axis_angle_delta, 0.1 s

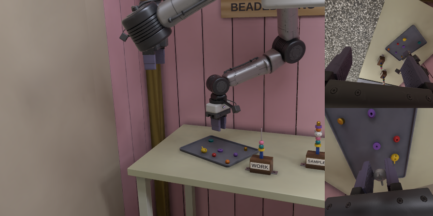R 273 -223 116, 0 0 -100, 47 88 0, 24. L 449 8 421, 0 0 -100, 0 -100 0, 94. Base. Camera 23 1317 665, 29 -92 -28, -96 -28 -6

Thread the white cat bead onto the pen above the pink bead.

right position: -3.9 3.3 2.2; rotation: -0.01 -0.01 1.00 3.5; gripper: 2.1
left position: 0.0 0.0 0.0
base: 0.0 0.0 0.0
